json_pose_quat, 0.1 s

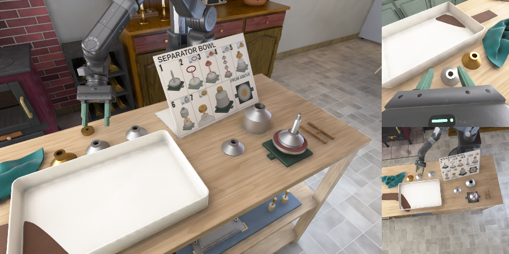R 444 -617 105, 65 -33 -69, -45 -89 0, 60. Base. Camera 1106 -614 574, -68 36 -64, 47 88 0
{"arm": {"position": [0.444, -0.617, 0.105], "rotation": [0.092, 0.893, -0.215, 0.384], "gripper": 0.060}, "base": [0.000, 0.000, 0.000]}

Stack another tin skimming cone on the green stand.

{"arm": {"position": [0.436, -0.630, 0.087], "rotation": [0.096, 0.891, -0.225, 0.383]}}
